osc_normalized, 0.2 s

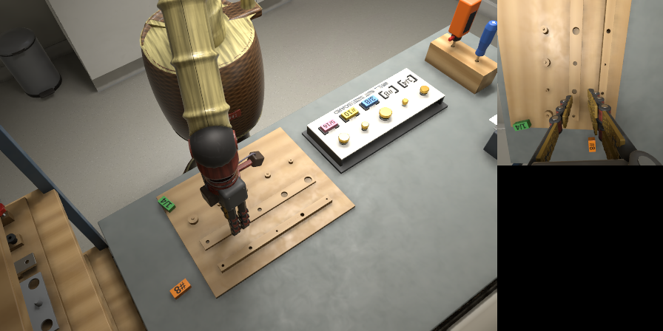R 591 -163 80, -1 0 -100, 98 19 -1, 33. Base. Camera 1026 -256 891, -55 19 -81, 45 89 -9

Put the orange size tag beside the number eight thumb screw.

[0.101, -0.283, -0.027, 0.000, 0.001, 0.008, 0.50, 0.000, 0.000, 0.000]
